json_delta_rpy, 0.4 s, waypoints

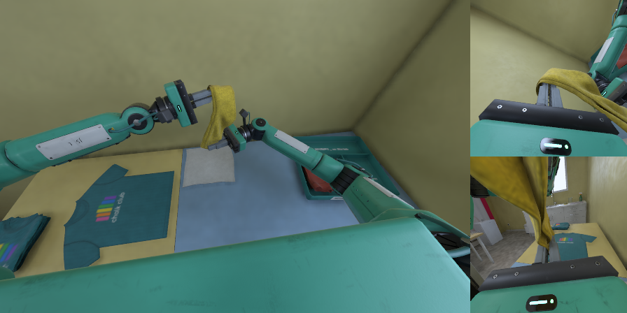R 524 27 293, -32 95 1, 95 32 1, 4. L 553 -8 481, 31 -95 7, -22 -14 -97, 4. Base. Head -8 52. Camera 130 -10 726, 61 -9 -79, -14 -99 0

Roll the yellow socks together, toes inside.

{"right": {"position": {"x": -0.3, "y": -1.4, "z": 4.8}, "grip": 0.00}, "left": {"position": {"x": -0.6, "y": 0.1, "z": 0.3}, "rotation": {"roll": -4.9, "pitch": 14.5, "yaw": -1.7}, "grip": 0.00}}
